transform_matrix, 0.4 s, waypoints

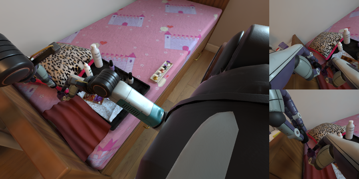R 513 -112 191, 37 71 -60, 88 -47 -2, 4, tips 16 31 122, 16 67 123, 7 33 70, -7 29 64, -17 31 56. L 519 -103 283, 4 -15 -99, -100 6 -5, 15, tips 15 -29 122, 23 -60 122, 6 -59 122, -8 -29 64, -17 -31 56. Camera 117 -58 615, 36 -47 -81, -79 -61 0
right matrix: 0.294 0.883 0.365 0.513 0.520 -0.469 0.714 -0.112 0.802 -0.020 -0.597 0.191; gripper: 0.004; thumb: 0.016 0.031 0.122; index: 0.016 0.067 0.123; middle: 0.007 0.033 0.070; ring: -0.007 0.029 0.064; little: -0.017 0.031 0.056
left matrix: -0.070 -0.997 0.039 0.519 -0.986 0.063 -0.155 -0.103 0.152 -0.049 -0.987 0.283; gripper: 0.015; thumb: 0.015 -0.029 0.122; index: 0.023 -0.060 0.122; middle: 0.006 -0.059 0.122; ring: -0.008 -0.029 0.064; little: -0.017 -0.031 0.056

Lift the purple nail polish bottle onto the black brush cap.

right matrix: 0.294 0.883 0.366 0.513 0.522 -0.469 0.713 -0.112 0.801 -0.019 -0.598 0.192; gripper: 0.000; thumb: 0.019 0.052 0.113; index: 0.019 0.045 0.117; ring: -0.008 0.029 0.063; little: -0.017 0.031 0.057
left matrix: -0.070 -0.997 0.039 0.519 -0.986 0.063 -0.154 -0.103 0.151 -0.049 -0.987 0.275; gripper: 0.000; thumb: 0.016 -0.042 0.118; index: 0.023 -0.056 0.121; middle: 0.006 -0.052 0.119; ring: -0.009 -0.029 0.063; little: -0.016 -0.031 0.057
